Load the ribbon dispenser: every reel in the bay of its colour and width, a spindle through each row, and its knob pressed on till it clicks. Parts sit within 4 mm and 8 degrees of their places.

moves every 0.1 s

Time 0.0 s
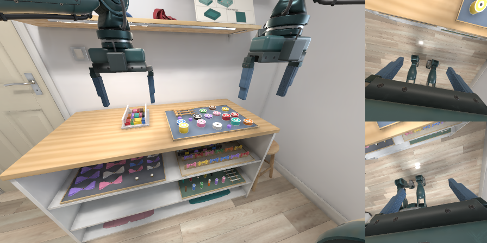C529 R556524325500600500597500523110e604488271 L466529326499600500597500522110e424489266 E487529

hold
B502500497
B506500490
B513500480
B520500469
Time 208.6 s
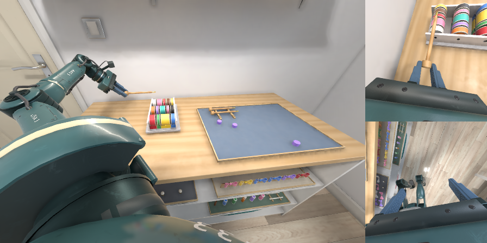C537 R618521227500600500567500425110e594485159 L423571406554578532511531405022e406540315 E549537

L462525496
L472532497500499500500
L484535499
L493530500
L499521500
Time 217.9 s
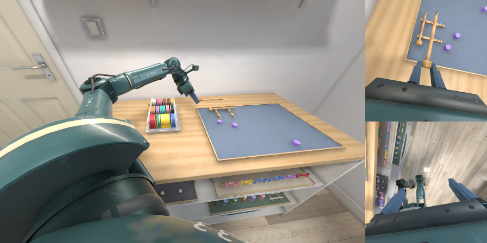C537 R618521227500600500567500425110e594485159 L519574393557582507512500401022e435540340 E549537

L446486496
L445488495
L445490495
L444491496e471502477
L445493495e474504477
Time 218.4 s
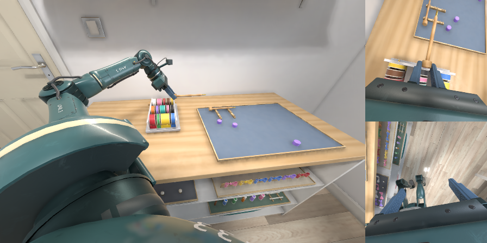C537 R618520227500600500567500425110e594485159 L489568390557582507512500401022e417538328 E549537

L444494495e476504477
L445495496e479502478
L444497496e481502479
L444499496e485503480
L445500496e488504482
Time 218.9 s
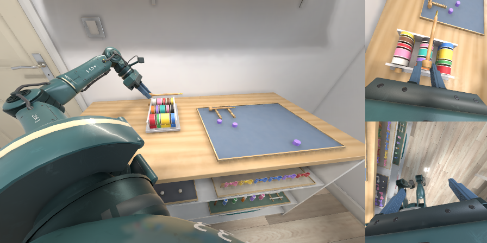C537 R618520227500600500567500425110e594485159 L462566388557582506512500401022e406540316 E549537

L449502496e489502483
L453505496e492502487
L465508497501500501500
L478510498
L489507499
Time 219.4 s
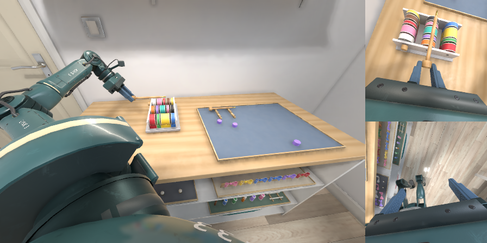C537 R618520227500600500567500425110e594485159 L440570386557582507512501401022e402541309 E549537

hold
hold
hold
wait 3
L490500499
L479501498
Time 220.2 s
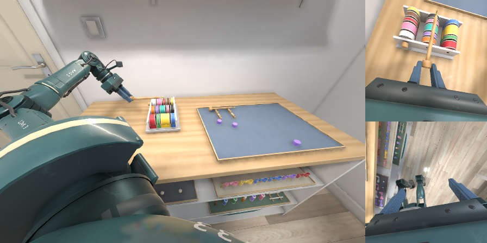C537 R618520227500600500567500425110e594485159 L436570385557582507512501401022e402541309 E549537

L468504497
L462508496499500500500
L459515496e499502497
L460523497e500504499
L470531498500499500500e500508498
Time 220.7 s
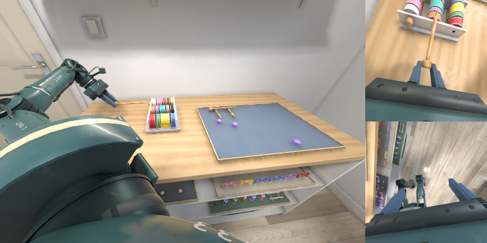C537 R618520227500600500567500425110e594485159 L416578383557582506512499401022e401542307 E549537

L483533499
L493529499
L499522500499500501500
L504511501
L508503501500500500500
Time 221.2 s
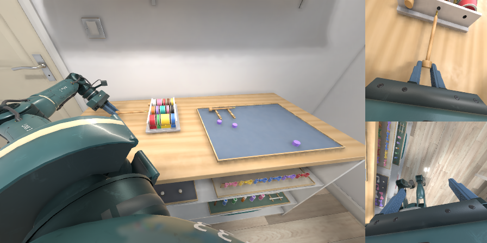C537 R618521227500600500567500425110e594485158 L415590383557582506512499401022e401545307 E549537

L509500501
L509500501
L509500501
L508500501
L506500500
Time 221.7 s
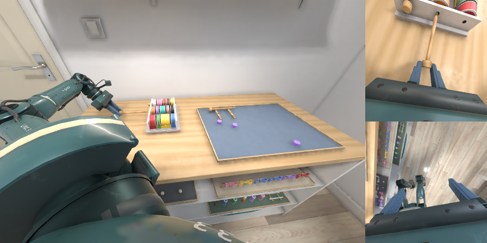C537 R618521227500600500567500425110e594485159 L419590384557582506512499401022e401545306 E549537

L503500500
L501500500
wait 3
L502500501500500500509
L506500501
L514500501
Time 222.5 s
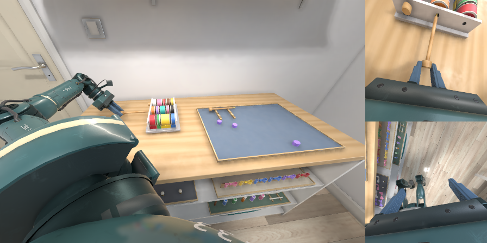C537 R618521227500600500567500425110e594485159 L421590384557582506512499401023e401545306 E549537

L521500502
L528499503e501504502
L534500504500500500509
L537500504
L537500504
